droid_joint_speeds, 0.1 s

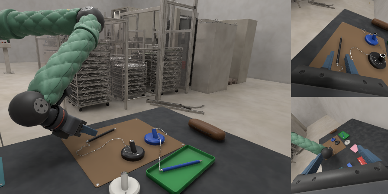R joints 13 70 1 129 -93 48 9, 675 -364 311, 67 62 -42, 59 -78 -20, 110. L joints 96 8 -120 94 -109 109 156, 759 5 42, 29 75 -59, 93 -36 0, 34. Torso joints 632. Camera 1083 -494 333, -25 93 -28, 96 27 4

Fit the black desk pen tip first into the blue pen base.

[0.00, 0.00, 0.00, 0.00, 0.00, 0.00, 0.00, 0.00, -0.08, 0.00, -0.05, -0.04, -0.07, -0.06, 0.01, 0.76, 0.001]
